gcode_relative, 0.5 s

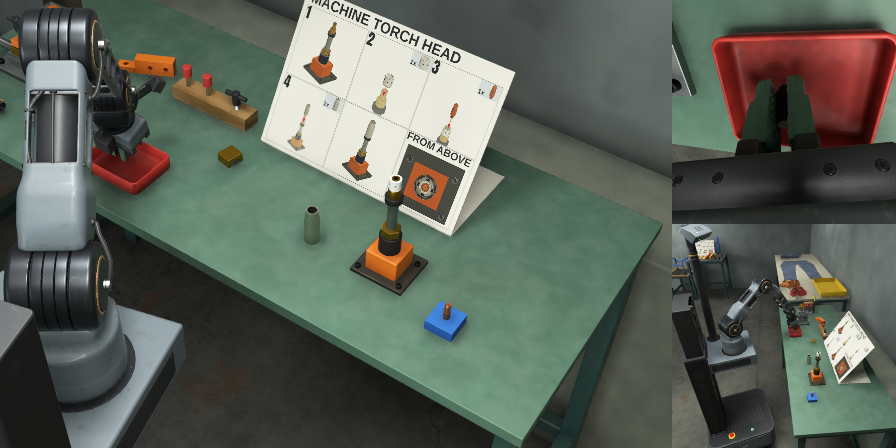R 560 199 46, 31 13 -94, -13 -98 -17, 10. Base. Camera -646 -593 1261, 67 21 -71, 33 -94 3

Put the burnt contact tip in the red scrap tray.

G91 G1 X0.6 Y0.0 Z-13.5 A0.0 B-0.1 C0.1 S24.9
